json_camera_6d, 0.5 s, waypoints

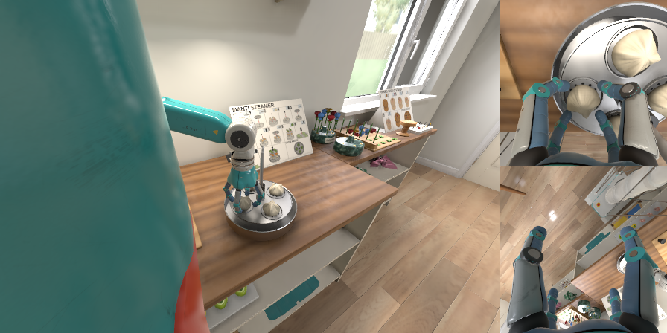R 328 -73 -29, 0 85 53, -50 -46 73, 126, tips 0 -73 123, 72 0 123, 0 72 123, -72 0 123. L -20 104 502, 0 85 53, 29 -51 81, 57, tips 0 35 123, 35 0 123, 0 -35 123, -35 0 123. Base. Head 60 32. Camera 428, 0 -85 -53
{"right": {"position": [0.328, -0.073, -0.029], "rotation": [-0.866, 0.263, -0.425, -0.500, -0.458, 0.735], "gripper": 0.126, "thumb": [0.000, -0.073, 0.123], "index": [0.072, 0.000, 0.123], "middle": [0.000, 0.072, 0.123], "ring": [-0.072, 0.000, 0.123]}, "left": {"position": [-0.020, 0.104, 0.502], "rotation": [-0.958, -0.156, 0.239, 0.285, -0.510, 0.811], "gripper": 0.057, "thumb": [0.000, 0.035, 0.123], "index": [0.035, 0.000, 0.123], "middle": [0.000, -0.035, 0.123], "ring": [-0.035, 0.000, 0.123]}, "base": [0.000, 0.000, 0.000], "head": [1.048, 0.557]}

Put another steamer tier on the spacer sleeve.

{"right": {"position": [0.328, -0.073, -0.028], "rotation": [-0.866, 0.262, -0.426, -0.500, -0.458, 0.735], "gripper": 0.126, "thumb": [0.000, -0.073, 0.123], "index": [0.072, 0.000, 0.123], "middle": [0.000, 0.072, 0.123], "ring": [-0.072, 0.000, 0.123]}, "left": {"position": [-0.022, 0.078, 0.486], "rotation": [-0.961, -0.152, 0.232, 0.277, -0.511, 0.814], "gripper": 0.060, "thumb": [0.000, 0.037, 0.123], "index": [0.037, 0.000, 0.123], "middle": [0.000, -0.036, 0.123], "ring": [-0.037, 0.000, 0.123]}, "base": [0.000, 0.000, 0.000], "head": [1.046, 0.558]}
